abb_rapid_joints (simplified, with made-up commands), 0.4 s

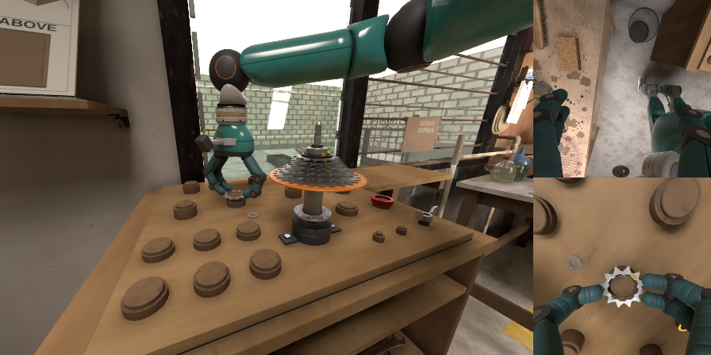R joints 102 60 -77 96 90 -82 27, 532 -173 36, 0 0 -100, 85 52 0, 41, tips 0 -30 130, 12 29 131, -12 29 131. L joints 59 137 -7 111 -39 102 -63, 301 367 361, 0 0 -100, 0 -100 0, 126, tips 0 75 145, 12 -74 147, -12 -74 147. Torso joints 405. Base. Head -30 16. Camera 180 -47 180, 83 -48 -27, -50 -87 0
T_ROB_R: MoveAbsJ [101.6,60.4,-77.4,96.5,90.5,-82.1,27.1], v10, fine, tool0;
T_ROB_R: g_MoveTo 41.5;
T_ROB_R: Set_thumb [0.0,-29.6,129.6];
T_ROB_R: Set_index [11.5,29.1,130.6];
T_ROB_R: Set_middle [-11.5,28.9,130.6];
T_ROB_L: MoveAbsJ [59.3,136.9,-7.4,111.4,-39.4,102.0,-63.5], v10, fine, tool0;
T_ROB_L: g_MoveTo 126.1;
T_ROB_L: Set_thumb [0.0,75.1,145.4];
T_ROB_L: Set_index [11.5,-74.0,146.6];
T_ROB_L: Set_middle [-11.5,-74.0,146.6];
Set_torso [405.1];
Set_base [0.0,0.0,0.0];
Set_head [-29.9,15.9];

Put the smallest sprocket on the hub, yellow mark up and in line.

T_ROB_R: MoveAbsJ [102.6,60.7,-76.7,96.6,91.4,-83.4,27.1], v40, fine, tool0;
T_ROB_R: g_MoveTo 27.0;
T_ROB_R: Set_thumb [0.0,-26.4,129.0];
T_ROB_R: Set_index [11.5,26.3,130.0];
T_ROB_R: Set_middle [-11.5,26.1,129.9];
Set_base [-0.1,0.0,0.0];
